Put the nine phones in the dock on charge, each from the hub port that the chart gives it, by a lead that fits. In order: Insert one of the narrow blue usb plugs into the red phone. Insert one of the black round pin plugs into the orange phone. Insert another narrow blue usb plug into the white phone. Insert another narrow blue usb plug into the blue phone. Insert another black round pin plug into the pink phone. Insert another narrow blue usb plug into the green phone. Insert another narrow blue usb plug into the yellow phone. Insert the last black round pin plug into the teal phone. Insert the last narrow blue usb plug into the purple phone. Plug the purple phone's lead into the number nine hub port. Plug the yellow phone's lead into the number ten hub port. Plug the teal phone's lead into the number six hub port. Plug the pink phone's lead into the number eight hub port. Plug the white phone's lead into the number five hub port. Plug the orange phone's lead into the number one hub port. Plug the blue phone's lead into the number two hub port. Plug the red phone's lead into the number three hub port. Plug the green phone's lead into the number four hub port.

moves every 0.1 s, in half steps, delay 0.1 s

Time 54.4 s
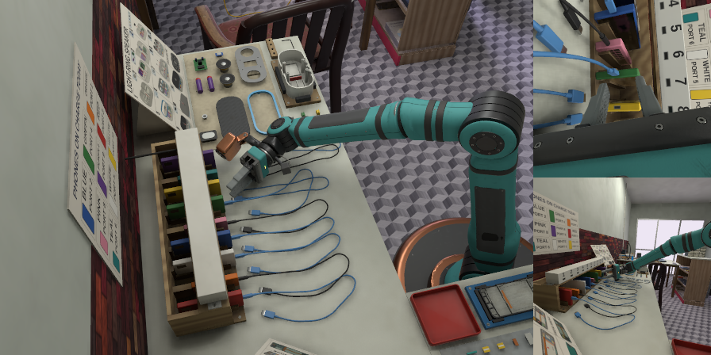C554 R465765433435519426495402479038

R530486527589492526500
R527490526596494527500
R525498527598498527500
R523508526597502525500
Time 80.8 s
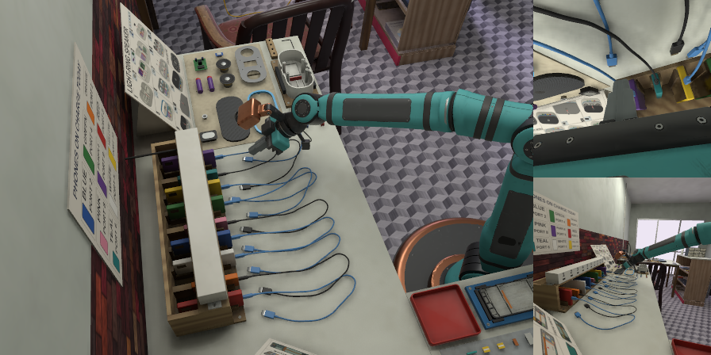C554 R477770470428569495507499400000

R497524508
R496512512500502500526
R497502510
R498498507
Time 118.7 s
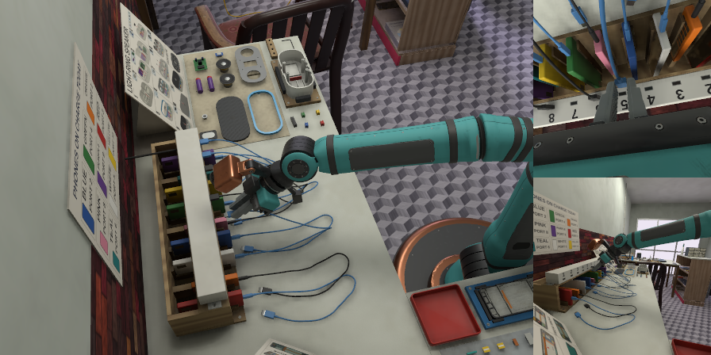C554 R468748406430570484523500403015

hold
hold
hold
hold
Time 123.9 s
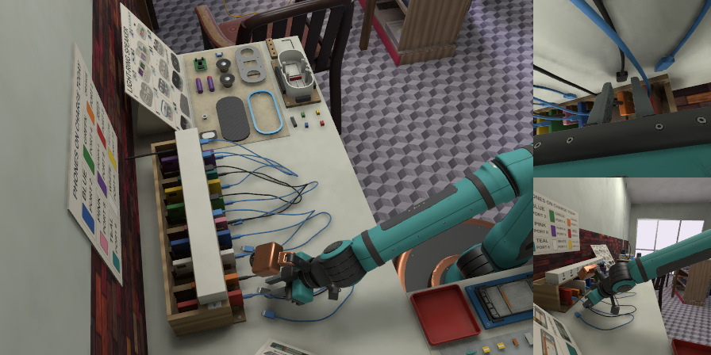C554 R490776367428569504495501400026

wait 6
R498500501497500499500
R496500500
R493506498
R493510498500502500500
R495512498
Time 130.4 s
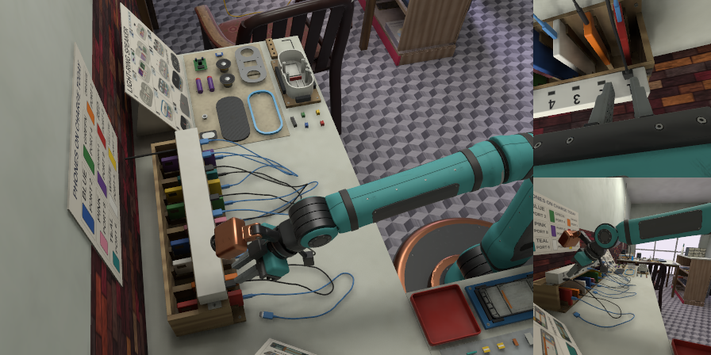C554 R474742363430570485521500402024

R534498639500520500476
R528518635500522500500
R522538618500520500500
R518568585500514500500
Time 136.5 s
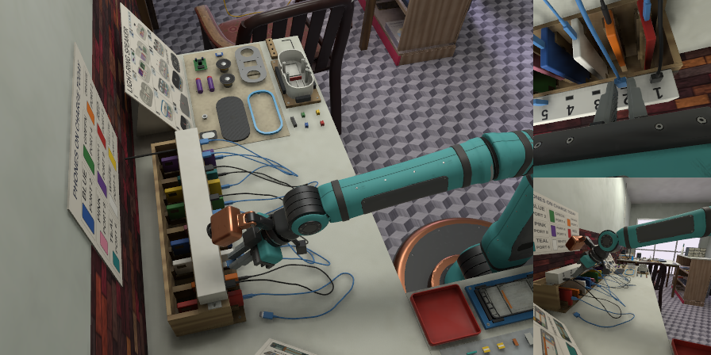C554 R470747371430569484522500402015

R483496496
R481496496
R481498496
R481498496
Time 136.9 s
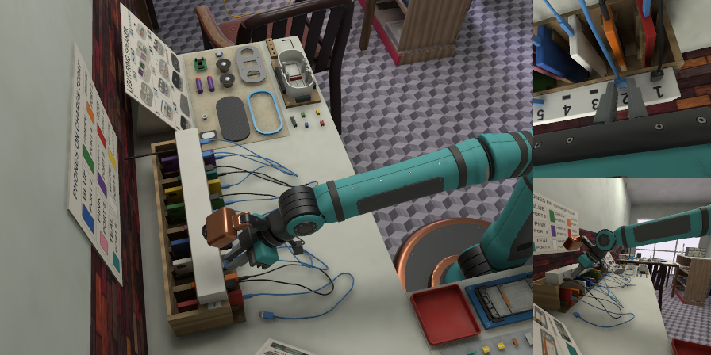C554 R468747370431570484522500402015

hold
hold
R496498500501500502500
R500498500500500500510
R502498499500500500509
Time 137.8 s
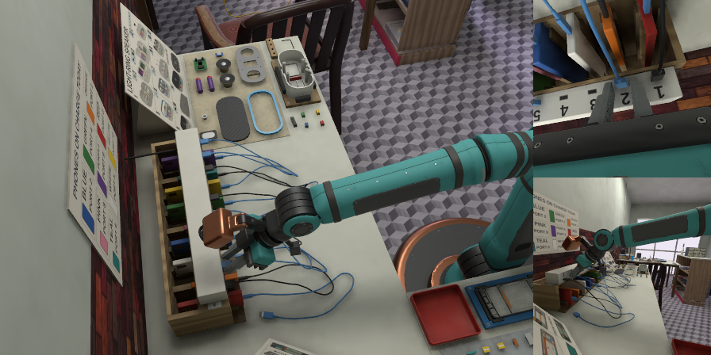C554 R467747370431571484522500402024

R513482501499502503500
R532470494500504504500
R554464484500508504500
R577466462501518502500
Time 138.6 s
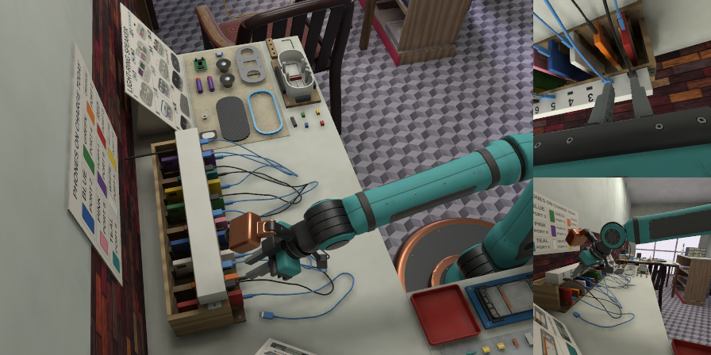C554 R482741362428570494508500400024

R560550445500536500500
R538576466500522500500
R521592483
R509602496
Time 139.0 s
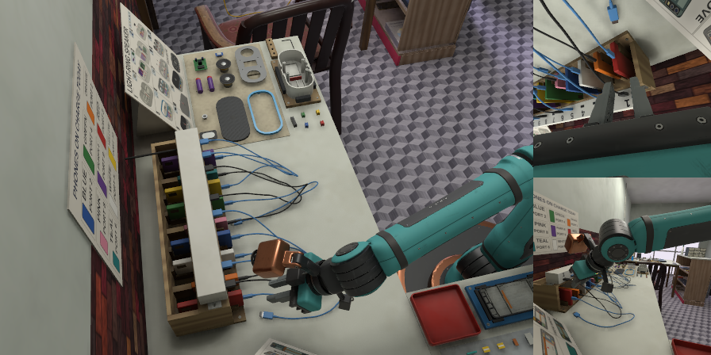C554 R493748352429569510486500401024

R504602500
R503584501
R503560501
R503534501
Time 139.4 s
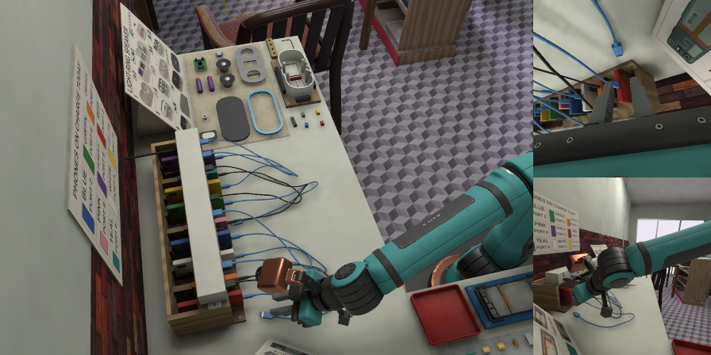C554 R494765351429569511485500401024

hold
hold
hold
hold
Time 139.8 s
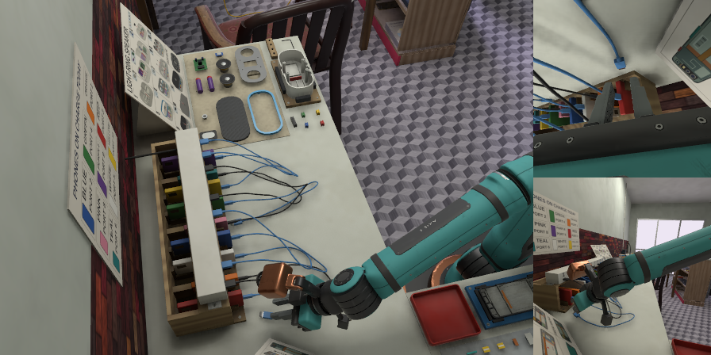C554 R494770351429570511485500401024

R498504501500502500500
R494512500500504500500
R485524501500506500500
R482534503500506500500
R482536503
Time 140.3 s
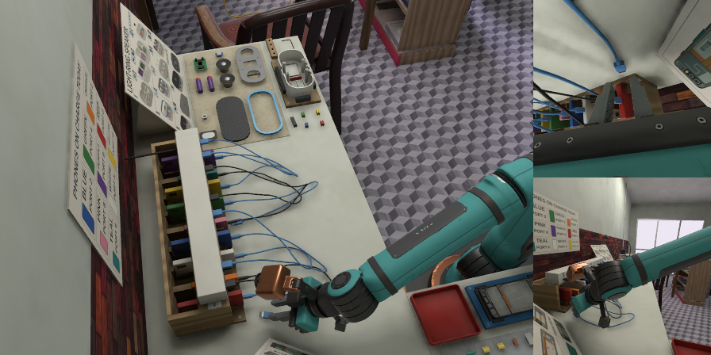C554 R493772351429570512482500402024

R488534502500504500500
R494526502
R496516501
hold
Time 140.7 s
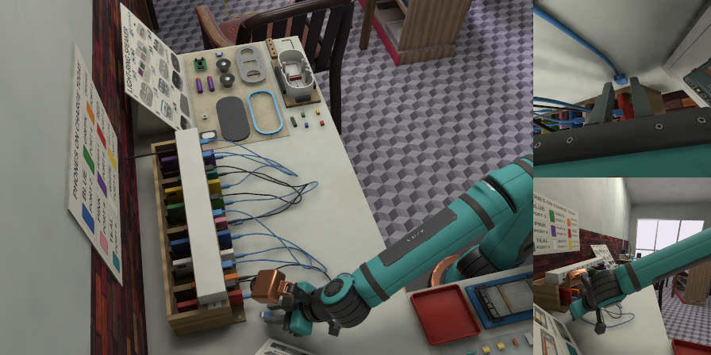C554 R490778352430570514480500402024

R500502500
hold
R503498501501500502476
hold
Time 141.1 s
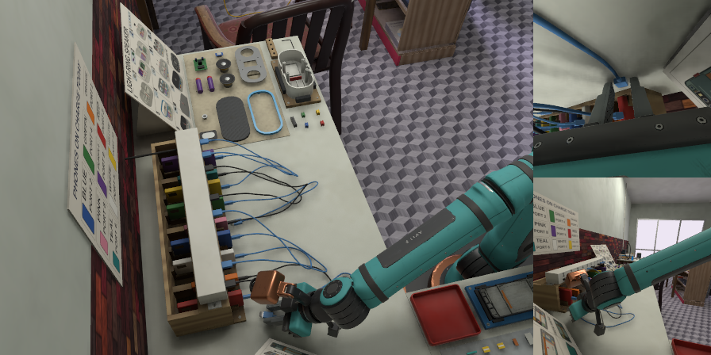C554 R490779352430570514480500402024

hold
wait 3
R504490500
R508478499
R518452497500498500500
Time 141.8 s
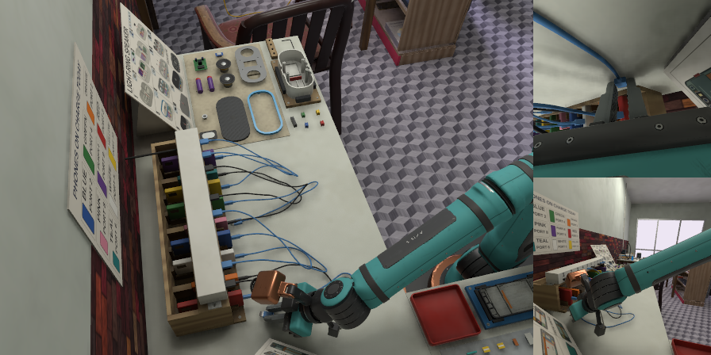C554 R490779352429569514480500402015

R526426496500496500500
R529396497499488498500
R524374501499480498500
R511368513499472498500
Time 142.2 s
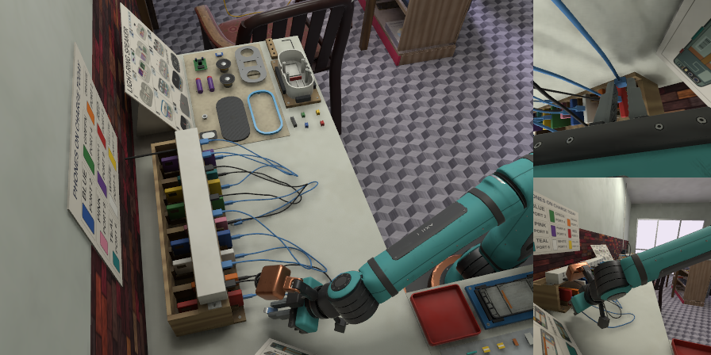C554 R494769351429569513483500402015

R497374527500466500500
R476400554500466500500
R459428582498468501500
R445456607499470503500
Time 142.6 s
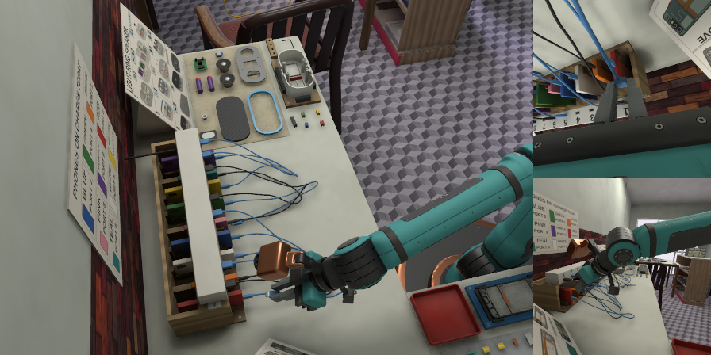C554 R494749355429570500500500400015

R436476619501472502500
R429490617501476502500
R422504603501480502500
R420514576
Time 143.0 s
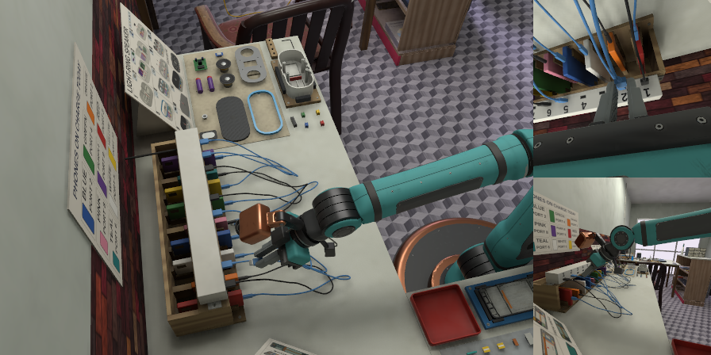C554 R485744370430570489515500401015

R426520548501492502500
R445516523
R465508509
R484500502
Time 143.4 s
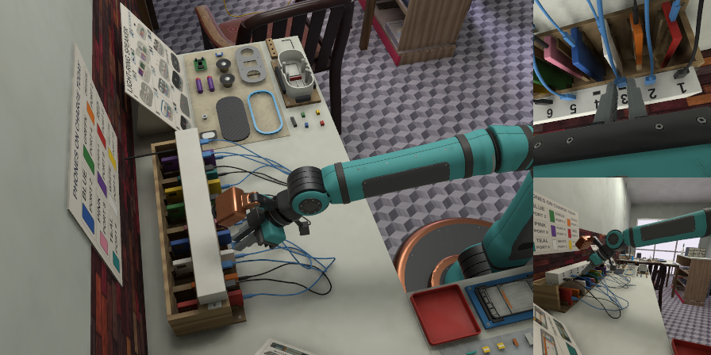C554 R471747382430570484522500403015

R495498498
hold
hold
hold
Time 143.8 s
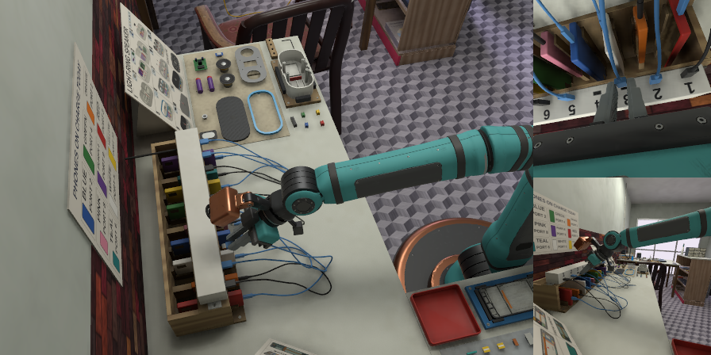C554 R469747383430570484523500403015

hold
hold
R502496499
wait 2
R501496497
R499496498
R494496496501500502500
R489496498
R486496497
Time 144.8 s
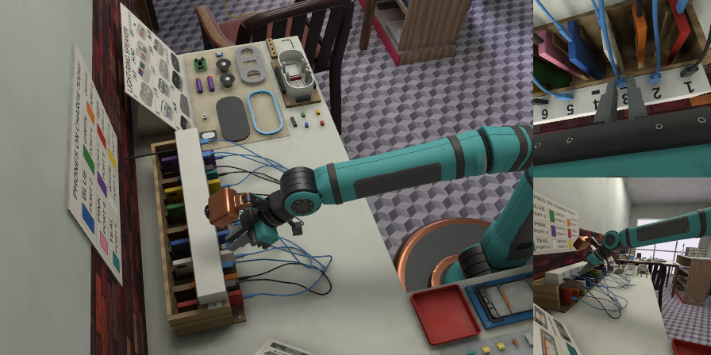C554 R468747382430569484523500403015

R483496496
R483496496
R483496494
R481496495
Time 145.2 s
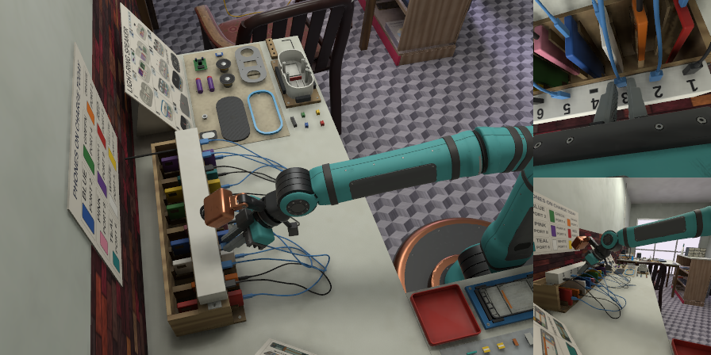C554 R466747382430570484523500403015

R483496494
R488498496
hold
R490498497
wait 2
R497496497499500503500
R502496499501500502510
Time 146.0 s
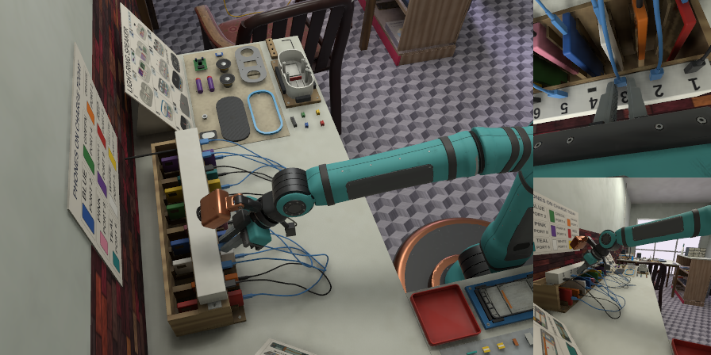C554 R464747381431571484523501403015

R502496499500500500509
hold
hold
R506494500
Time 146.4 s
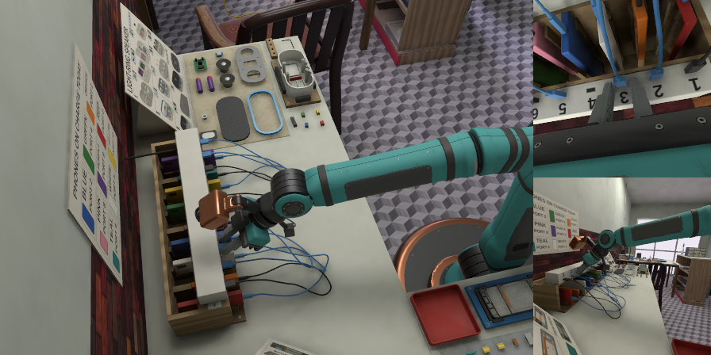C554 R464747381431571485523501403024

R509488501501500502500
R515480505499500503500
R531468518
R544462537499498503500
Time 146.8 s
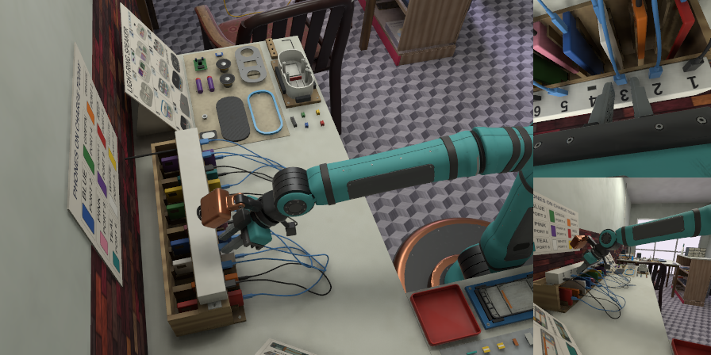C554 R465745382431570485523501403024

R554464567499492503500
R552470596499484503500
R543484616500478500500
R533494625500476500476
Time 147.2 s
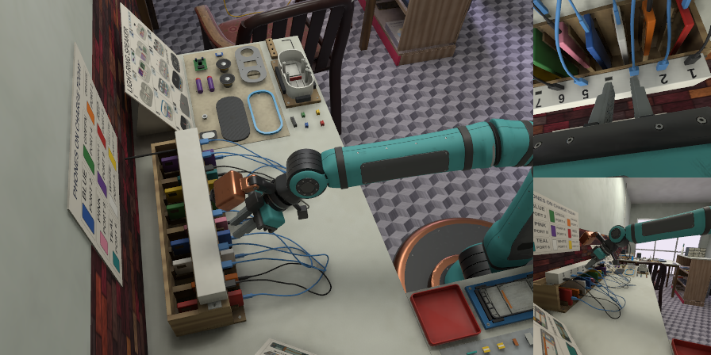C554 R472740391430569481526500403024

R526518618500478500500
R524540607500482500500
R520566580
R514584554
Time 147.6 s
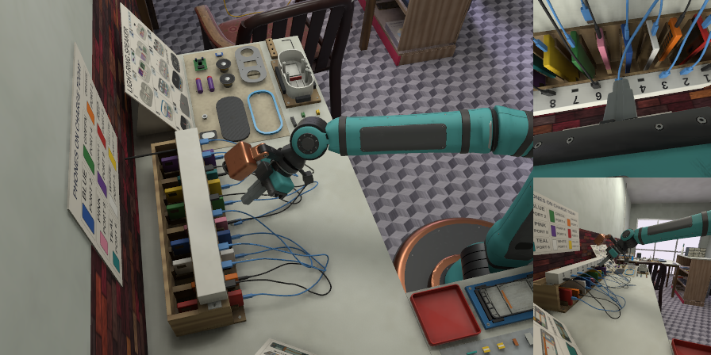C554 R477742411433569472538500408000

R506592532
R502588521
R497580520
R495576521
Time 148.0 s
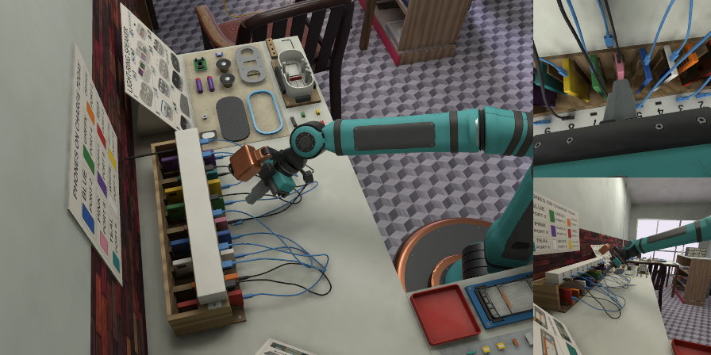C554 R478757418434569471540500409000

R496574517
R495572510
R497560503
R496546500
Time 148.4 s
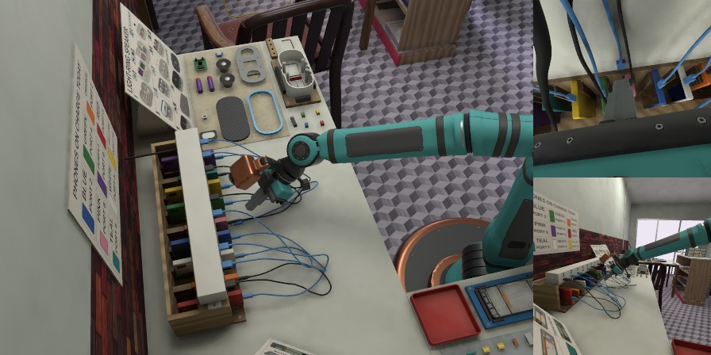C554 R477769421434569471540500408000

R491528493
R488514490500500500524
R487504488
R490500491
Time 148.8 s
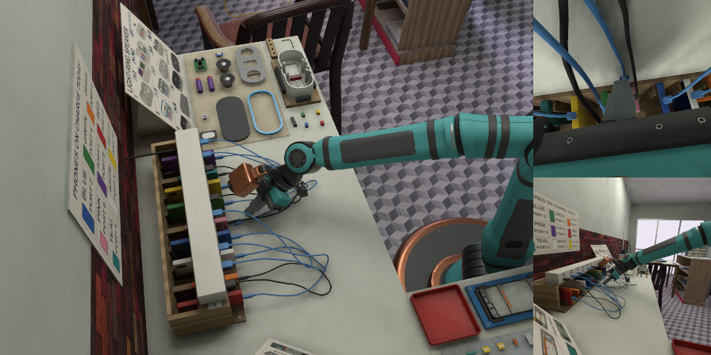C554 R475776421434569471540500408001

R495498493
hold
hold
hold
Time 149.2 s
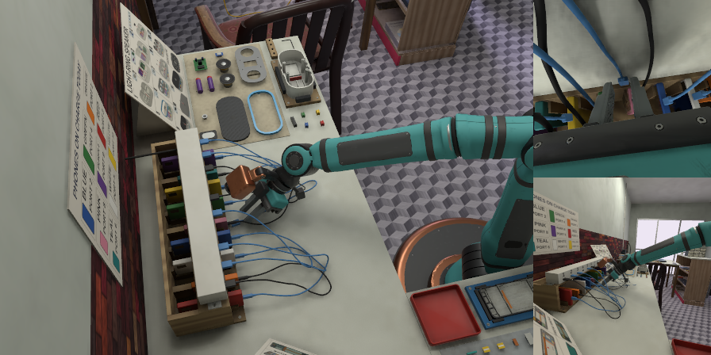C554 R474776419434569471540500408024

hold
hold
hold
R502498499500500500494
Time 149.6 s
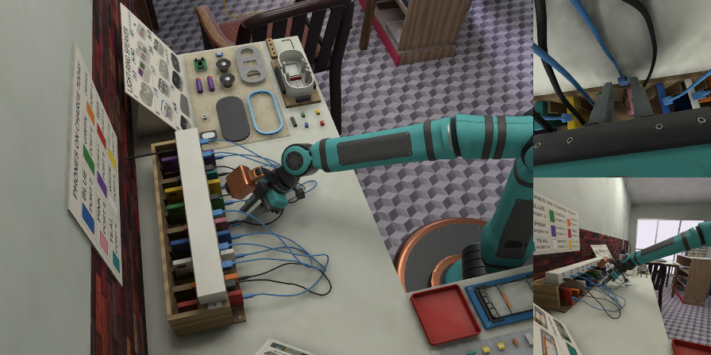C554 R474776419434569471540500408024

R501502497500502500500
R503506497
R503510497
R503510497
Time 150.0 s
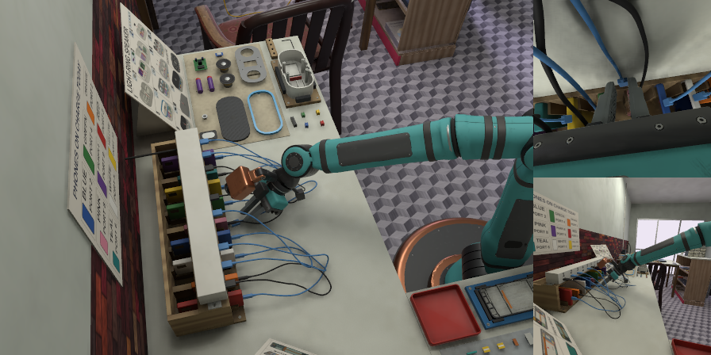C554 R474777419434569471540500408018

R502510499
hold
hold
hold
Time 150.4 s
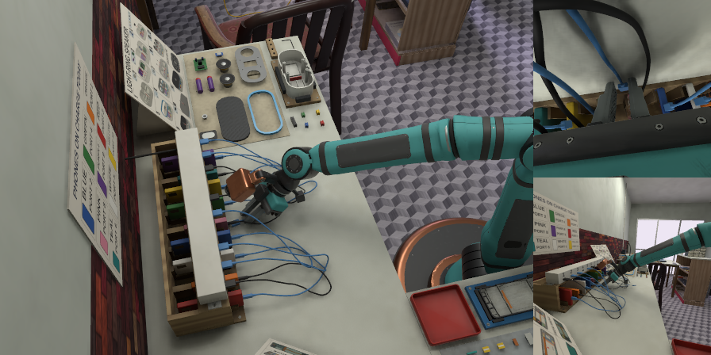C554 R474779419434569472539500408018

R502496499501502502482
hold
hold
R502498499500500500500
